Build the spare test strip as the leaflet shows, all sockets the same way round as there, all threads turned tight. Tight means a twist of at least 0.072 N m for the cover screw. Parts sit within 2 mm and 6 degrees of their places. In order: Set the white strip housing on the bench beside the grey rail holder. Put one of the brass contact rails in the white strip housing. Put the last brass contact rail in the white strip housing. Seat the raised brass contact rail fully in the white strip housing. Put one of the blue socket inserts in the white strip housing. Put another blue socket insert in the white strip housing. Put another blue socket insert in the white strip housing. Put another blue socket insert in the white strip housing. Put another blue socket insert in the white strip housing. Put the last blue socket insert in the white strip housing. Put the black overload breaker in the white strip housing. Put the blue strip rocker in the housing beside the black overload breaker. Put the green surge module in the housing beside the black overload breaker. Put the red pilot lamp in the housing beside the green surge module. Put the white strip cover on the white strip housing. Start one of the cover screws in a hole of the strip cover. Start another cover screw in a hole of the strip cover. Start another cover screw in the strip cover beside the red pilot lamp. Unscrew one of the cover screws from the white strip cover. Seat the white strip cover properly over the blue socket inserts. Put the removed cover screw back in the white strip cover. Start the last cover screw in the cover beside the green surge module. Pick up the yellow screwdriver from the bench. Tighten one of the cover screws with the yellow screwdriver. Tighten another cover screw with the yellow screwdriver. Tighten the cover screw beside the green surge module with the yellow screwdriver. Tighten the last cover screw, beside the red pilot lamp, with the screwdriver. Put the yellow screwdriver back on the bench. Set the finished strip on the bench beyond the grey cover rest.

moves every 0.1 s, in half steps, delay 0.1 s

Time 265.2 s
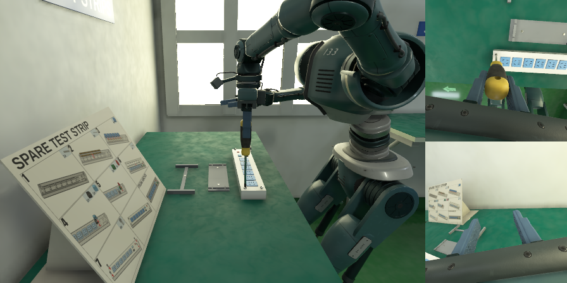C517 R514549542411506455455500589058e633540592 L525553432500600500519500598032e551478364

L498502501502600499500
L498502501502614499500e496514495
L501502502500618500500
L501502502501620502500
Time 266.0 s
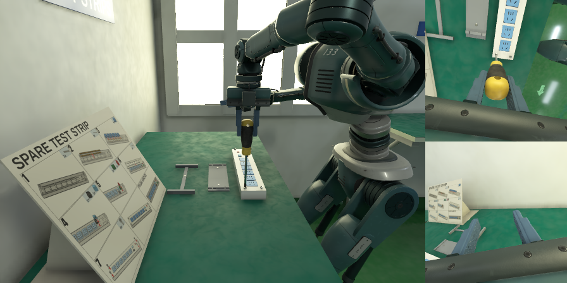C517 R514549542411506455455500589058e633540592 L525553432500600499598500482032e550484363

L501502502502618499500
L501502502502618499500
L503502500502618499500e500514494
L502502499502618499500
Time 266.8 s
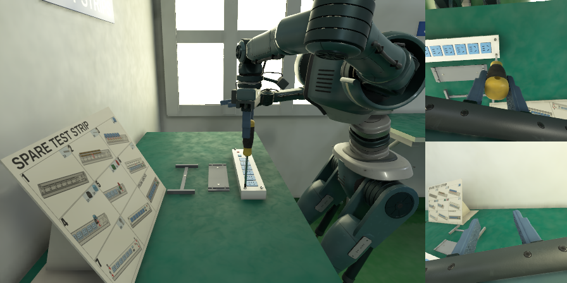C517 R514549542411506455455500589058e633539592 L525553432499600500462500407032e549490361

L502490499502486499500
L501490502500434500500e503482503
L500496503500406500500e502480506
L498498501500394500500
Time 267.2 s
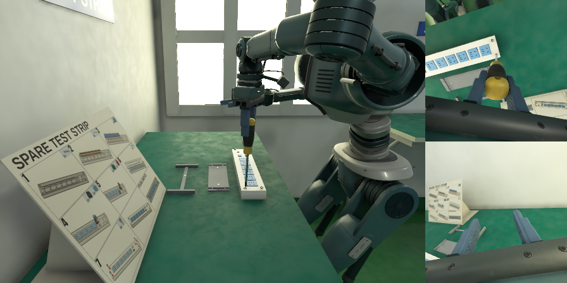C517 R514549542411506455455500589058e633539592 L526552432499600500461500408032e549489361

L497500500500392500500
L498500501500390500500e501486504
L500500500500390500500
L500498500500392500500
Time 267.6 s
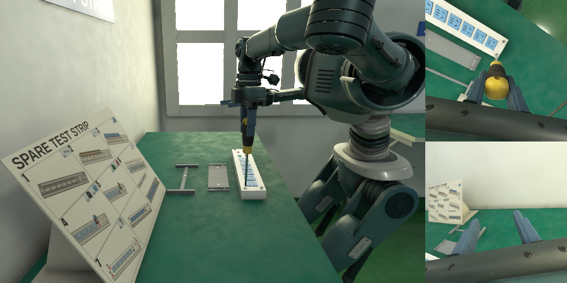C517 R514549542411506455455500589058e633539592 L525552432500600500540500408032e550487362

L498498501500392500500e503484503
L498500501500390500500
L500500500500390500500
L500500500500392500500e505484503
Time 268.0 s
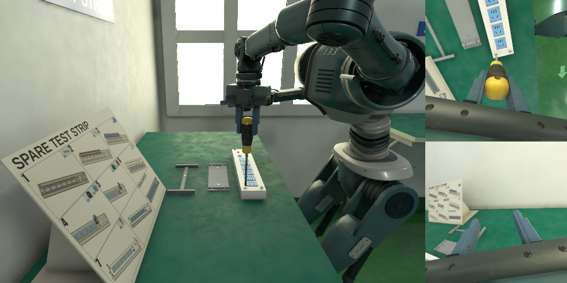C517 R514549542411506455455500589058e633539592 L525552432500600499594500466032e550484363

L499500498500392500500
L499498498498390501500
L500498500500392500500e505482503
L502500499500392500500
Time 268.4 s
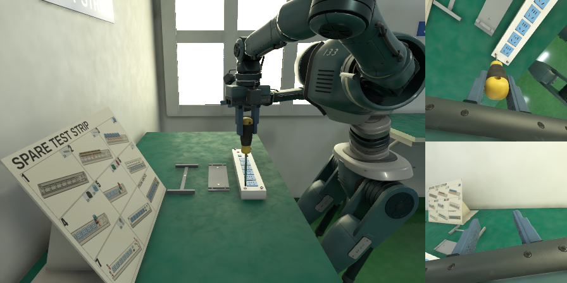C517 R514549542411506455455500589058e633539592 L525552432501600499589500545032e551481363

L500500500500392500500
L500500500500390500500
L499500498500390500500e508478506
L502500499498390501500
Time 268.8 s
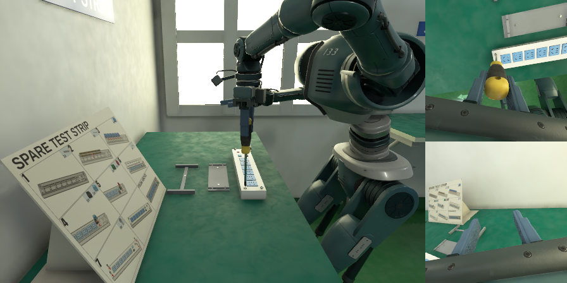C517 R514549542411506455455500589058e633539592 L525552432501600500529500596032e552478364

L502498499498392501500
L502500499500392500500
L500500500500396500500e508478509
L501506502500414500500
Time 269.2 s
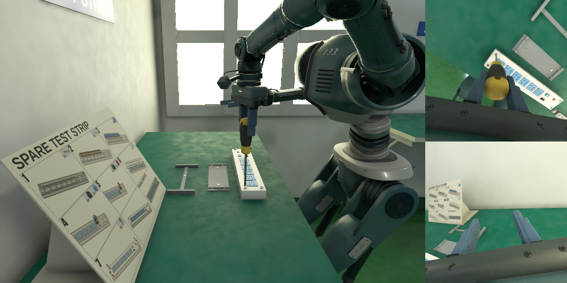C517 R514549542411506455455500589058e633540592 L525552432500600500450500586032e553473366

L501510502500438500500
L502508499500466500500
hold
hold
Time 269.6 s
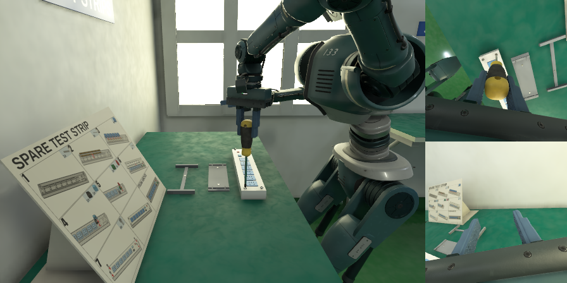C517 R514549542411506455455500589058e633539592 L525553432500600500415500553032e554470368

L497502500500550500500
L497502500500598500500
L497502500500618500500e492522491
L498502501500620500500
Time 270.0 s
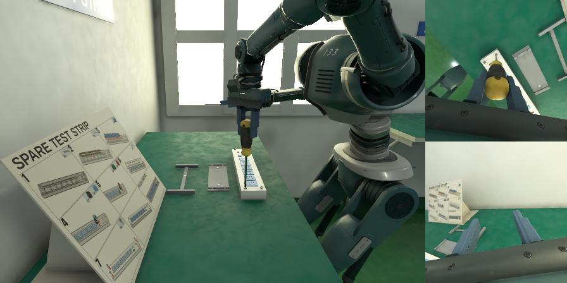C517 R514549542411506455455500589058e633539592 L525553432500600500438500579032e553473366

L498502501500620500500
L500502500502620499500e495520491
L500502500502620499500
L500502500500614500500
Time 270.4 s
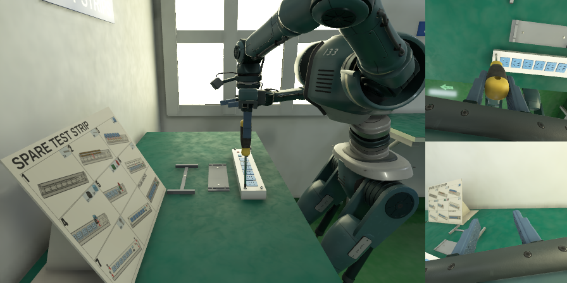C517 R514549542411506455455500589058e633539592 L525553432501600500522500598032e552477365

L500502500500586500500
L500502500502556499500e499506498
L500502500502542499500
L501502502500540500500
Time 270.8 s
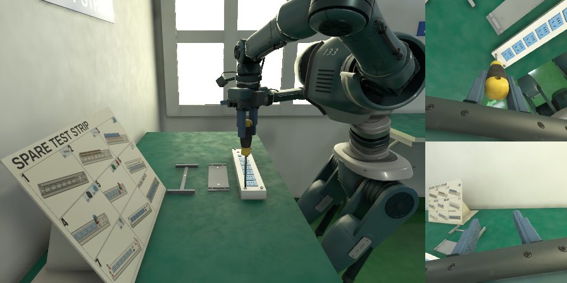C517 R514549542411506455455500589058e633539592 L525553432500600499577500564032e551480364

L501502502500540500500
L500502500502544499500
L500502500502570499500e499510496
L500502500502600499500
